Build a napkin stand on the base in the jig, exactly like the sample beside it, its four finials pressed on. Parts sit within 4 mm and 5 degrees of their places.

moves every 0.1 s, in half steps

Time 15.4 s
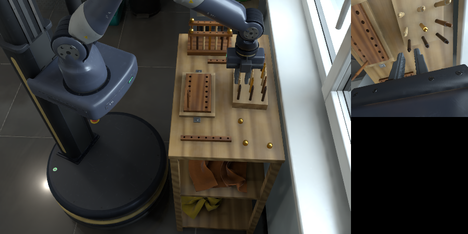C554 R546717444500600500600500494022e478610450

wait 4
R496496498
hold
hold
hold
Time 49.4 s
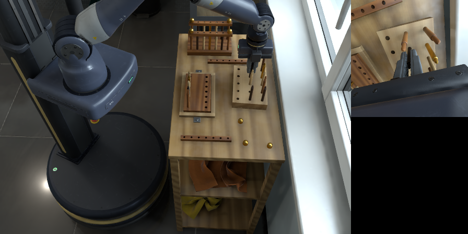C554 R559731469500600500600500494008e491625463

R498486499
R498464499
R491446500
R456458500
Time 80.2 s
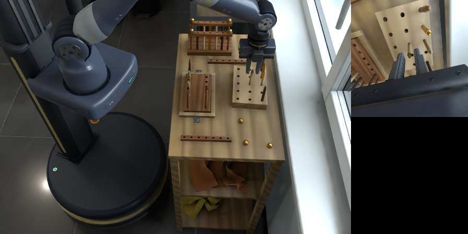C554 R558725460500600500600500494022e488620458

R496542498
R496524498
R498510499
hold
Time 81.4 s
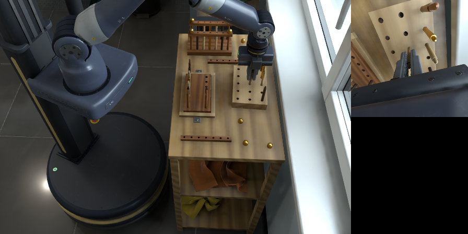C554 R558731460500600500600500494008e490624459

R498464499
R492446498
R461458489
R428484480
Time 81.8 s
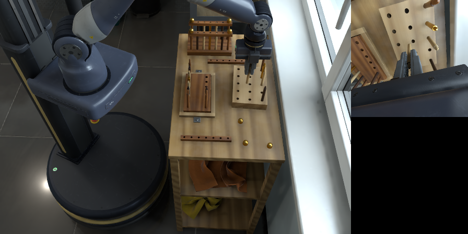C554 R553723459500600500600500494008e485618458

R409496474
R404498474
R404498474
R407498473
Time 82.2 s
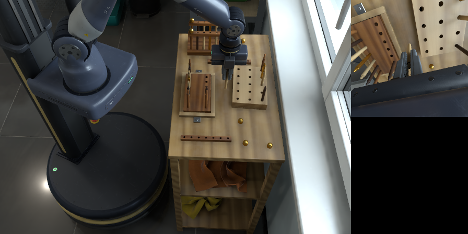C554 R533723453500600500600500494008e474606455

R417498475
R428498480
R448498485
R463498490
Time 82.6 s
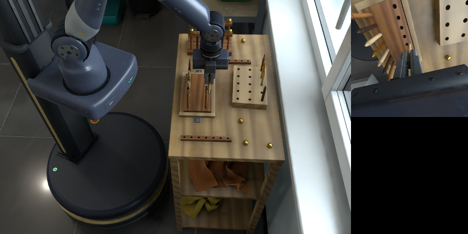C554 R519723449500600500600500494008e466600453

hold
R495498497
hold
R498500499
R498502499
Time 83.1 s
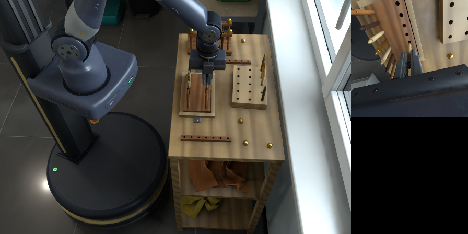C554 R518723449500600500600500494008e465600453

R498516499
R496530498
R498532499
R498524499
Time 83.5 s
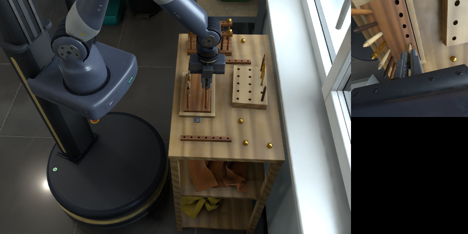C554 R518728449500600500600500494008e468602453

hold
hold
R498500499
hold
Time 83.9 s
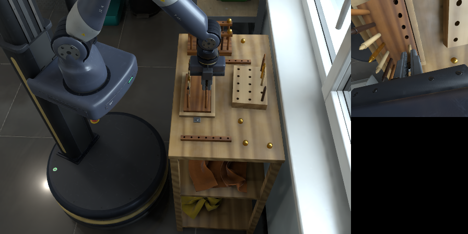C554 R518730449500600500600500494008e469603453

R498500499
R498508499
R498518499500500500514
R498514499
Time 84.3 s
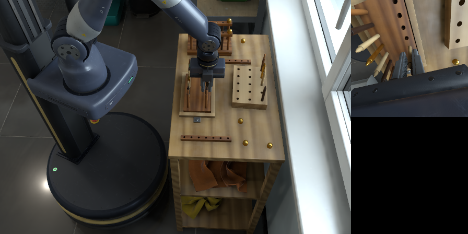C554 R518732449500600500600500494018e471604452

hold
hold
hold
R498494499
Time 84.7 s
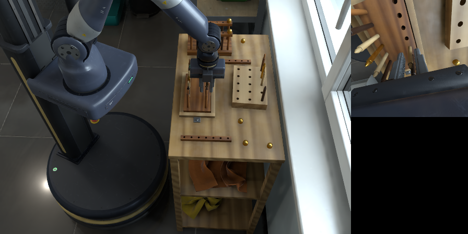C554 R518732449500600500600500494022e471604452

R498484499
R498464499
R498446499
R502426501
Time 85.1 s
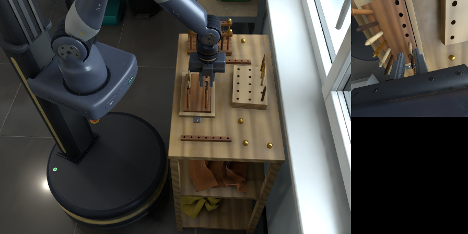C554 R518724449500600500600500494022e466601453

R510418502
R536428512
R566452524
R586482533
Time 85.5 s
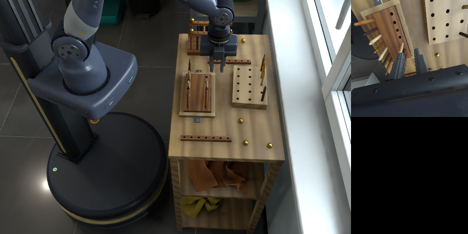C554 R528710453500600500600500494022e462598454

R592504534
R596514535
R596516535
R596516535
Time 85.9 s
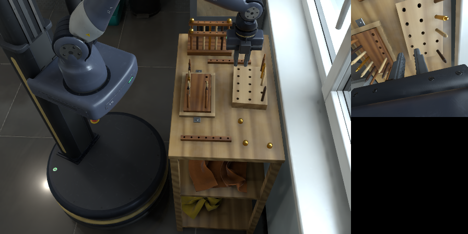C554 R547713460499600499600501494022e477609458

R594516534
R582514531
R568510525
R549506518
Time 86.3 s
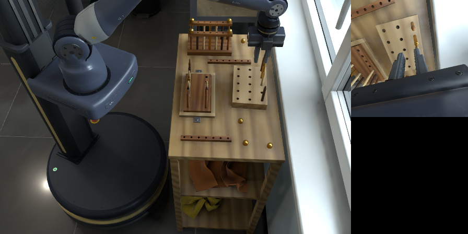C554 R567716467499600499600501494022e489622461

R532504512
R515500505
hold
hold
hold
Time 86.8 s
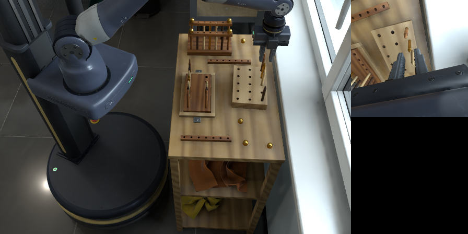C554 R570717468500600500600500494022e492627462

hold
R498520499
R498544499
R496558498
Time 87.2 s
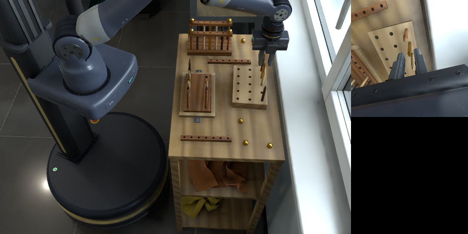C554 R570723468500600500600500494022e493629462

R496554498
R496542498
R498524499
R498510499
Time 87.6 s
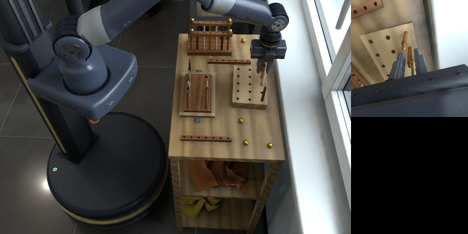C554 R570731468500600500600500494022e496633462

hold
hold
R498498499500500500478
hold
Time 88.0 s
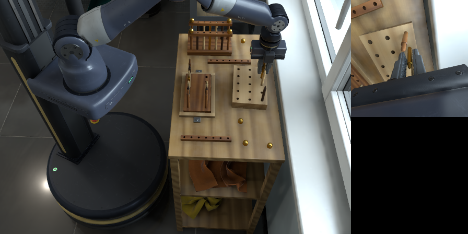C554 R570731468500600500600500494011e496633462

hold
hold
hold
R498492499
R498484499
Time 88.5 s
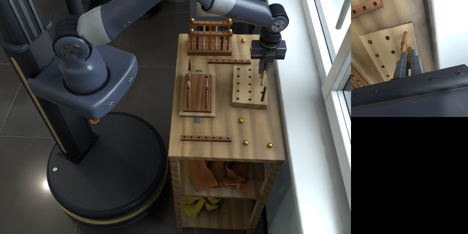C554 R570731468500600500600500494008e496633462

R497462501
R492446498
R460458491
R427484482
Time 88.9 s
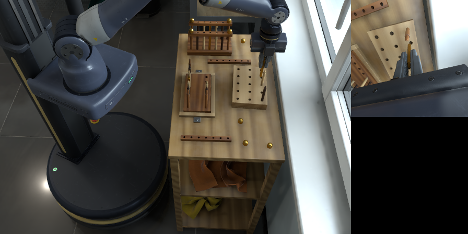C554 R567723467500600500600500494008e492626462

R407496477
R403498475
R402496475
R403496475
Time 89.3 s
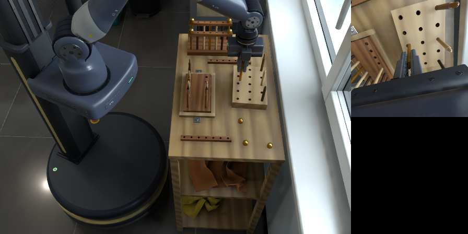C554 R547723462500600500600500494008e481612459

R403498475
R403498475
R413498480
R427498482
